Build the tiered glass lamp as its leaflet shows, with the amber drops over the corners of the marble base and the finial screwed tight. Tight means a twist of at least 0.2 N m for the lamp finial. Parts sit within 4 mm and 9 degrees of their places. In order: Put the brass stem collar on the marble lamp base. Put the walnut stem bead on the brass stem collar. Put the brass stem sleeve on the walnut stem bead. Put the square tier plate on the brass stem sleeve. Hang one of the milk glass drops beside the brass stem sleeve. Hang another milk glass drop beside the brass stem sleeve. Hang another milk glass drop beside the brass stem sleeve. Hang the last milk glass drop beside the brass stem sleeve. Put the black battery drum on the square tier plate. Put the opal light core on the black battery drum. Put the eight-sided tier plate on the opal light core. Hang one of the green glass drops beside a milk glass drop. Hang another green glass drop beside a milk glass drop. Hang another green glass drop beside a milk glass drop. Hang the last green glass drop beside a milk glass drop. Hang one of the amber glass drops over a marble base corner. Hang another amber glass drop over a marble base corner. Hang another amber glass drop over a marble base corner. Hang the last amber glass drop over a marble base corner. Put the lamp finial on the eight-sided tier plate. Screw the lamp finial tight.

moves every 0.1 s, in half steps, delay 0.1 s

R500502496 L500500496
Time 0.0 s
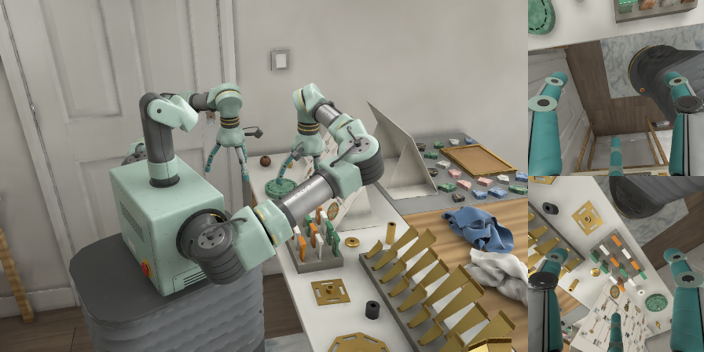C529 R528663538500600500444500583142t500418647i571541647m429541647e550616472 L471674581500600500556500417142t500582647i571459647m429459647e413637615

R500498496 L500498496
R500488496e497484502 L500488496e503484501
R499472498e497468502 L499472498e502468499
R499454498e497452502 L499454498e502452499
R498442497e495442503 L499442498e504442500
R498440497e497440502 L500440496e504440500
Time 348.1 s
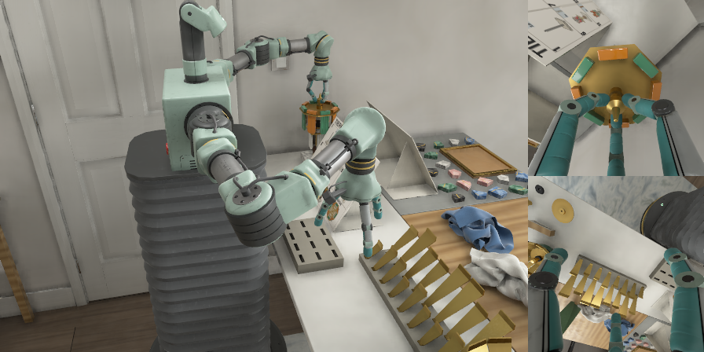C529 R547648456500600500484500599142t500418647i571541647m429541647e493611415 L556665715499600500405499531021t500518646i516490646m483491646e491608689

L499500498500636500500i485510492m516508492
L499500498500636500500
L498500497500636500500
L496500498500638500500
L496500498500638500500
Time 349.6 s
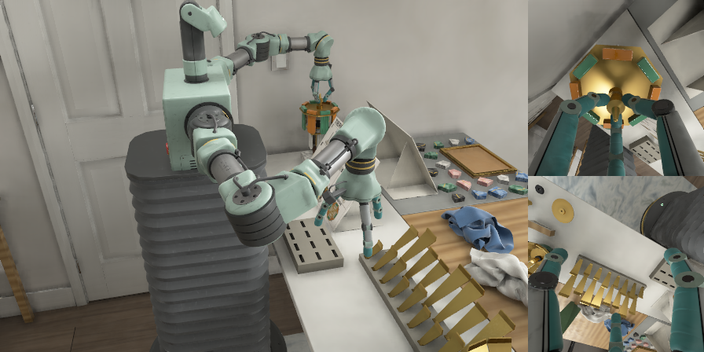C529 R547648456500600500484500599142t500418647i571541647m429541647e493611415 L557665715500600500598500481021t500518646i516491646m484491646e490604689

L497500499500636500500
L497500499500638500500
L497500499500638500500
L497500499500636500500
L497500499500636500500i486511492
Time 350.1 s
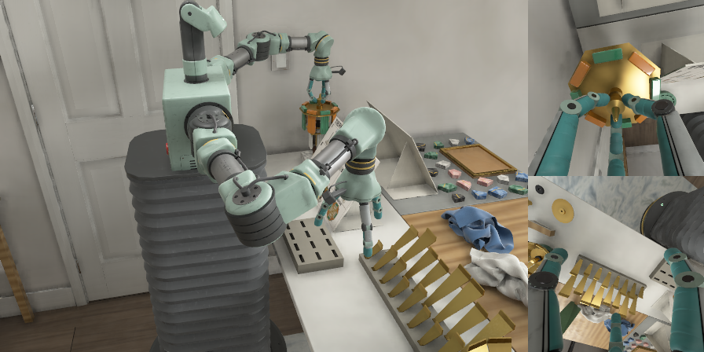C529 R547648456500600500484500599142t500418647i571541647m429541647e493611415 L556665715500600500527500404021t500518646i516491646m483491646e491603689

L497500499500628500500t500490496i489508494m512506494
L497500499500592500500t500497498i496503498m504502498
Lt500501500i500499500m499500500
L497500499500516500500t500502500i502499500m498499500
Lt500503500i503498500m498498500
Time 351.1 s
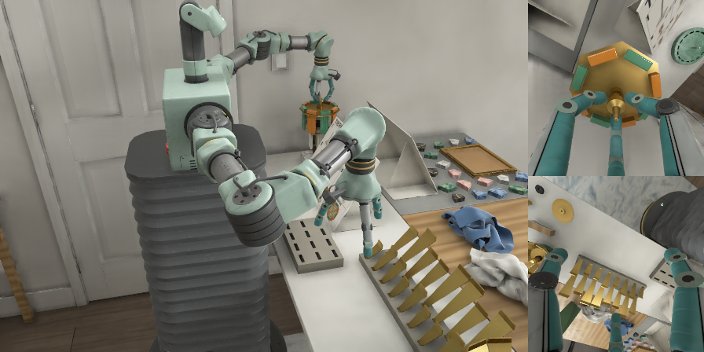C529 R547648456500600500484500599142t500418647i571541647m429541647e493611415 L557665715500600500467500405032t500524647i521488647m479488647e491602688

L496502498499412498500
L497502499499378498500
L497500499500366500500
L497500499500364500500
L496500498500364500500
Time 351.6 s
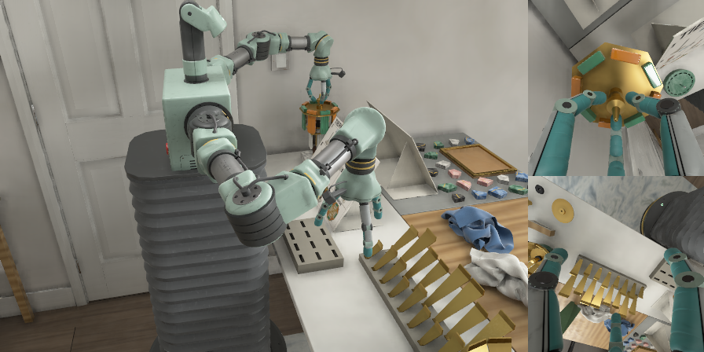C529 R547648456500600500484500599142t500418647i571541647m429541647e493611415 L556665715500600500536500407033t500525647i521488647m478488647e491603689

L497502499500362500500
L497502499500362500500
L497502499500362500500
L496500498500364500500
L496500498500364500500
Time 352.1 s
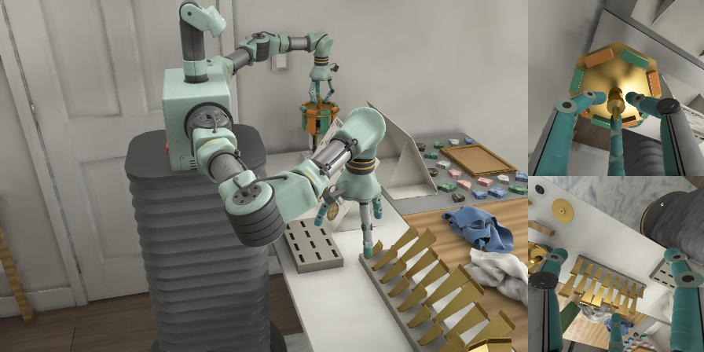C529 R547648456500600500484500599142t500418647i571541647m429541647e493611415 L556665715500600500598500481033t500525647i521488647m478488647e490604689

L496500498500364500500
L497502499500362500500
L497502499500362500500
L497502499500362500500
L497502499500364500500
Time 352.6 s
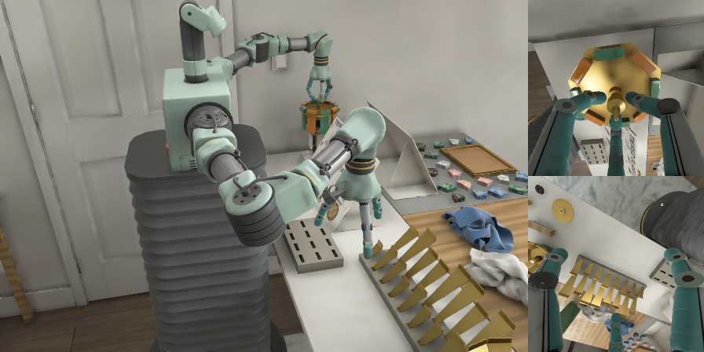C529 R547648456500600500484500599142t500418647i571541647m429541647e493611415 L556665715500600500568500573033t500525647i521488647m478488647e490606689

L497502499500364500500
L497502499500364500500
L497500499500362500500
L497500499500362500500
L496502498500362500500
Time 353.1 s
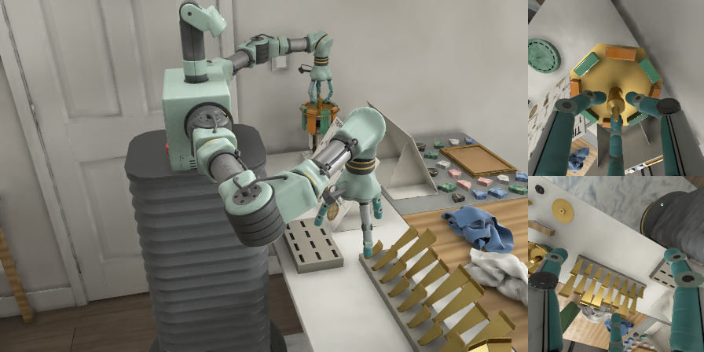C529 R547648456500600500484500599142t500418647i571541647m429541647e493611415 L556665715500600500474500597033t500525647i521488647m478488647e490607689

L496502498500364500500
L496502498500364500500
L497500499500364500500
L497502499500362500500
L499502498500362500500t500495500i496502500m504502500
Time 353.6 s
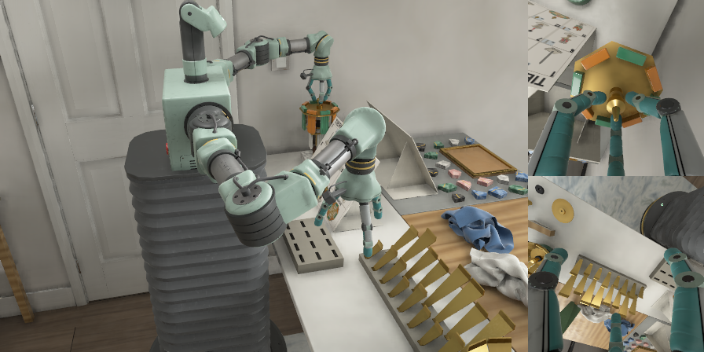C529 R547648456500600500484500599142t500418647i571541647m429541647e493611415 L556665715500600500402500520033t500525647i521488647m478488647e490609689

L497502499500364500500
L499500498500372500500t500495500i496503500m504502500
L496500498500408500500t500495500i496503500m505502500
Lt500499500i498501500m504502500
L497502499t500497498i496501498m503502498
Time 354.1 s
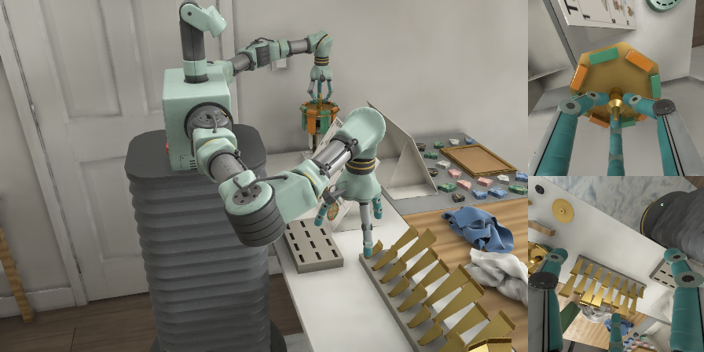C529 R547648456500600500484500599142t500418647i571541647m429541647e493611415 L556665715499600500416499445024t500520647i518490647m483489647e491611689

Lt500492496i490505495m508507495
Lt500487494i484508492m514510492
Lt500486494i483509491m515511491
hold
L496500498500506500500
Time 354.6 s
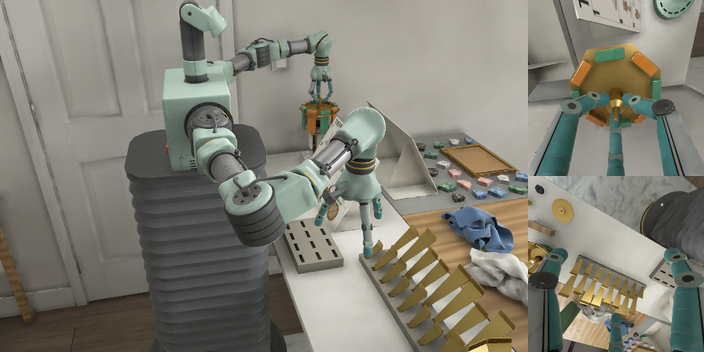C529 R547648456500600500484500599142t500418647i571541647m429541647e493611415 L556665715499600500418499443021t500519647i516491646m484490646e491611689

L496500498499544498500
L497500499499588498500
L497500499500622500500
L497500499502632499500
L497500499502636499500
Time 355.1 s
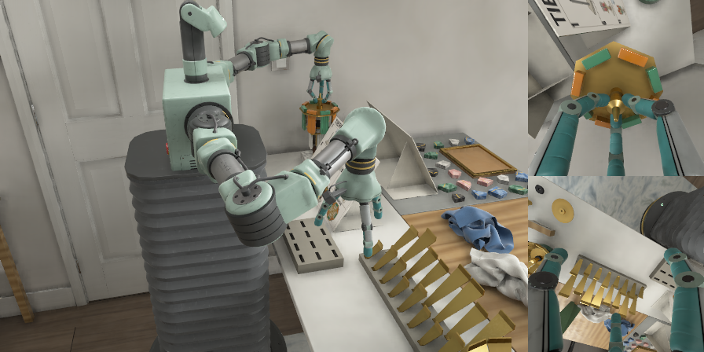C529 R547648456500600500484500599142t500418647i571541647m429541647e493611415 L556665715499600500400499499021t500519647i516490646m483491646e491610689

L497500499500636500500
L497500499500636500500
L497500499500636500500
L497500499500638500500i486510492
L497500499500638500500
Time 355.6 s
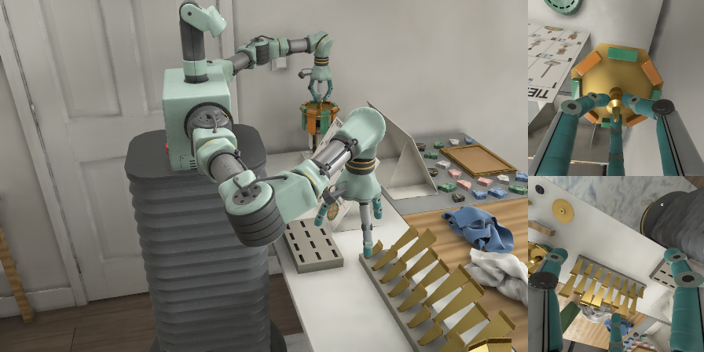C529 R547648456500600500484500599142t500418647i571541647m429541647e493611415 L556665715500600500437500578021t500519646i516490646m483491646e490608689

L497500499500638500500
L497500499500636500500
L497502499500636500500
L497502499500636500500
L497500499500636500500
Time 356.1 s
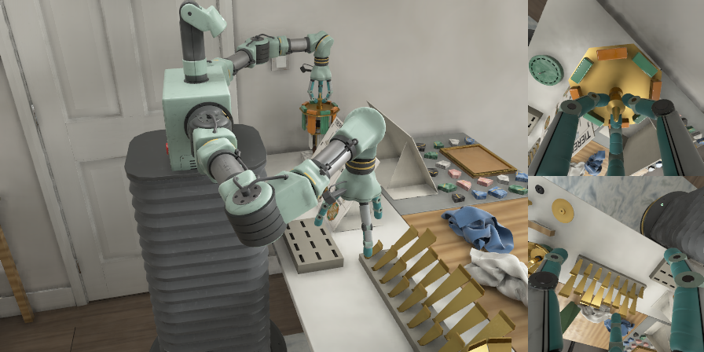C529 R547648456500600500484500599142t500418647i571541647m429541647e493611415 L556665715500600500532500595021t500519646i516490646m484491646e490607689

L497500499500638500500
L497502499500638500500
L496502498500638500500
L496500498500636500500
L497502499500636500500
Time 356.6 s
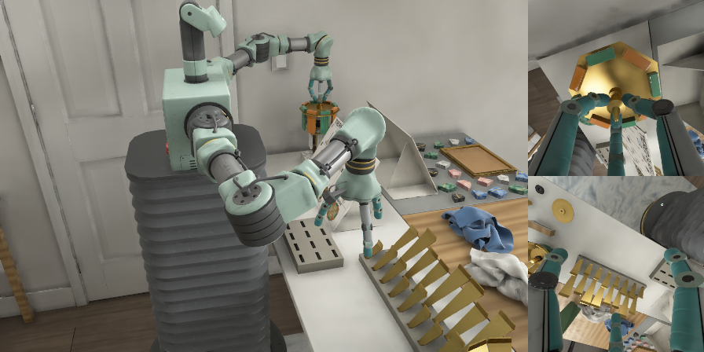C529 R547648456500600500484500599142t500418647i571541647m429541647e493611415 L556666715500600500597500523021t500519647i516491646m484491646e490605689

L497502499500636500500
L496502498500636500500
L496500498500638500500
L497502499500638500500i486511492
L497502499500638500500
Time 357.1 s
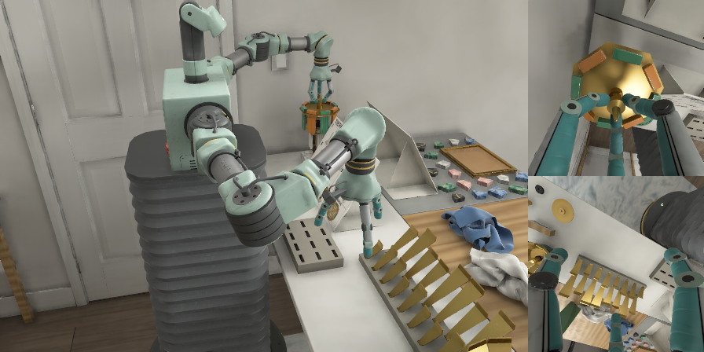C529 R547648456500600500484500599142t500418647i571541647m429541647e493611415 L556666715500600500571500430021t500519647i516491646m484491646e490604689

L496502498500636500500
L496502498500636500500
L497502499500628500500t500490495i490508494m512507494
L497502499500592500500t500497498i496503498m504503498
L497502499500550500500t500501500i501500500m499500500
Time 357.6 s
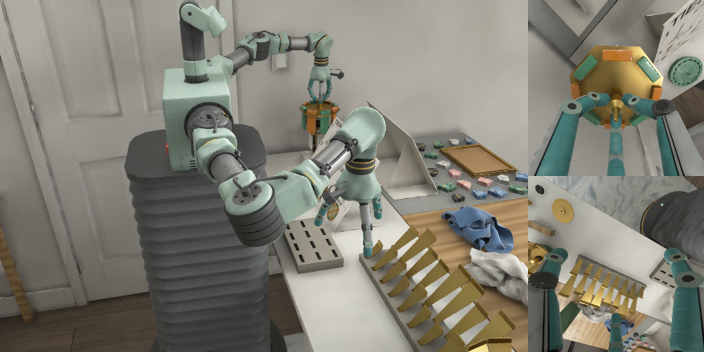C529 R547648456500600500484500599142t500418647i571541647m429541647e493611415 L556666715500600500481500402021t500519646i516491646m484491646e491603689

Lt500502500i502499500m498499500
Lt500503500i503499500m497498500
L496502498t500504500i503498500m497498500
hold
Li502499500
